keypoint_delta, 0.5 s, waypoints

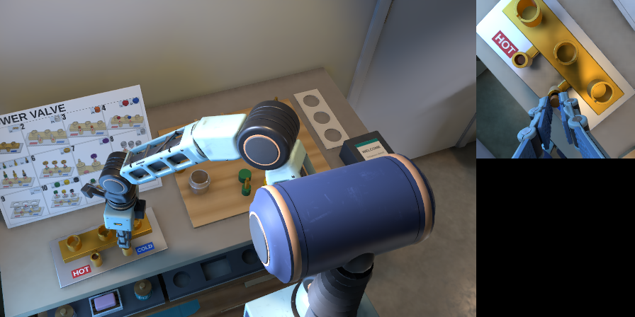R -227 1109 596, -9 100 1, 5 0 100, 13. Base. Camera 1193, 4 79 61, 100 -5 0

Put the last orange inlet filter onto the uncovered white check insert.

R499503500501500505500500496 B500500500
